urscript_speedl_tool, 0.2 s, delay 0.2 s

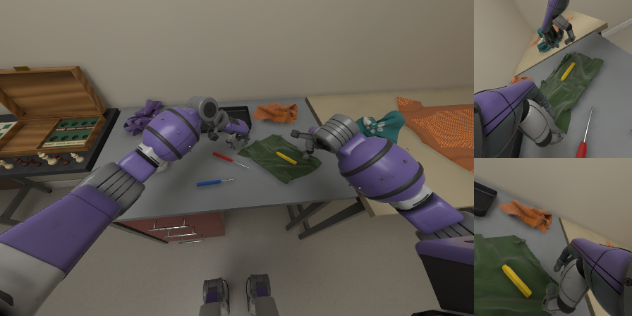R 252 458 356, 0 100 1, 40 -1 92, 14, tips 17 25 106, 18 66 107, 6 43 73, -10 40 65. L 6 478 396, 0 100 0, -93 0 -37, 15, tips 15 -25 124, 16 -67 125, 6 -43 74, -10 -40 66. Base. Head -5 55. Camera 1342, 0 82 57, 100 0 0

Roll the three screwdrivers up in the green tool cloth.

speedl(in_tool([0.037, -0.005, 0.020, 0.00, 0.00, 0.19]), a=5) # right
rq_move(215) # right
set_thumb([0.000, 0.000, 0.000]) # right
set_index([0.000, 0.000, 0.000]) # right
set_middle([0.000, 0.000, 0.000]) # right
set_ring([0.000, 0.000, 0.000]) # right
speedl(in_tool([-0.002, -0.016, 0.014, 0.00, 0.00, 0.18]), a=5) # left
rq_move(212) # left
set_thumb([0.000, 0.000, 0.000]) # left
set_index([0.000, 0.000, 0.000]) # left
set_middle([0.000, 0.000, 0.000]) # left
set_ring([0.000, 0.000, 0.000]) # left
set_base([0.000, 0.000, 0.00])
set_head([0.00, 0.00])
